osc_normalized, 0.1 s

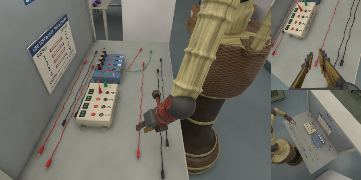R 432 455 134, 37 -32 -87, -89 -39 -23, 22. Base. Camera 435 872 730, 5 -73 -68, -100 -7 0

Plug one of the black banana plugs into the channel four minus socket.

[-0.055, 0.097, -0.018, 0.076, 0.061, -0.053, 0.67, 0.000, 0.000, 0.000]
